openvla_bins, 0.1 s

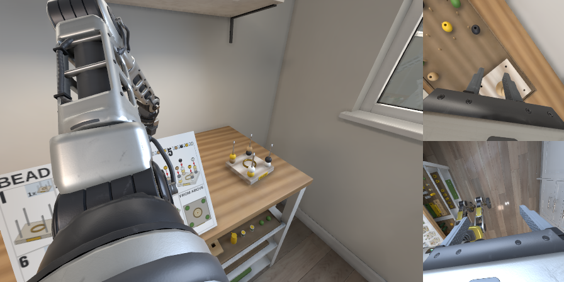R 399 154 -230, 0 87 49, 47 44 -77, 110. L -303 9 667, -38 72 59, 38 -46 81, 42. Base. Head 62 30. Camera 466, 0 -87 -50

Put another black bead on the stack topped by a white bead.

128 128 128 128 128 128 255 109 133 127 128 110 117 97 128 128 128 128 128
